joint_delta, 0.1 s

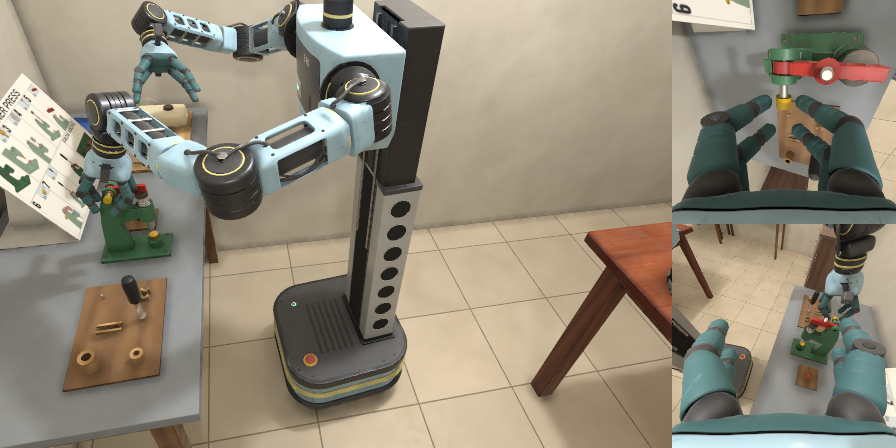R joints 33 57 -20 111 122 -80 25, 421 -142 1103, -7 89 -46, 98 16 15, 112, tips 19 -66 131, 19 66 131, -19 66 131, -19 -66 131. L joints 80 27 -81 87 -113 83 -126, 573 77 970, 30 -4 -95, -95 9 -31, 23, tips 19 19 130, 19 -20 131, -19 -17 131, -19 17 131. Torso joints 717. Base. Camera 352 908 1574, -25 -71 -66, -95 30 4

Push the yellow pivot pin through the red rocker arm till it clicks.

L500502500501501500499499t500500501i500501500m500498500r500502500 B500500500
